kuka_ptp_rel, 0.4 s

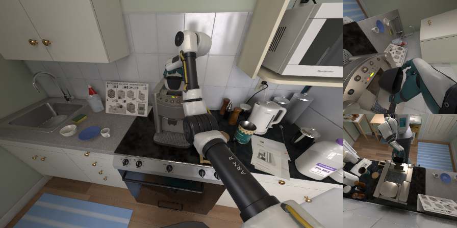R joints 77 -4 71 22 -101 -65, 684 -145 1361, 54 -19 -82, 35 94 2, 58, tips 15 -3 124, 15 96 125, 6 45 63, -10 43 56, -22 42 51. Torso joints 457. Base. Camera 79 -19 1574, 79 -14 -60, -18 -98 0

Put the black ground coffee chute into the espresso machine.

PTP_REL {A1 -1.32, A2 0.63, A3 -1.61, A4 0.62, A5 3.22, A6 -1.24}
GRIP(43.3)
